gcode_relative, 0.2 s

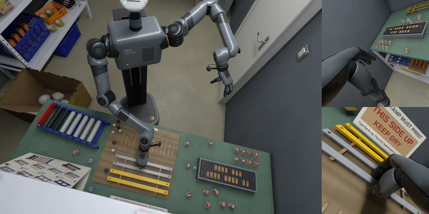R 658 -125 25, 5 -3 -100, 86 -51 6, 14, tips 17 33 123, 25 64 124, 6 63 125, -13 40 64. L 399 442 324, 0 0 -100, -90 -43 0, 96, tips 17 13 122, 29 -106 123, 6 -107 125, -18 -107 121. Base. Camera 788 -160 1178, -38 21 -90, 31 95 9

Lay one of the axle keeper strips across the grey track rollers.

T1 G91 G1 X0.1 Y0.1 Z4.4 A0.0 B0.0 C0.0 S0.0
T1 M100 (ring) -0.1 0.1 -2.4
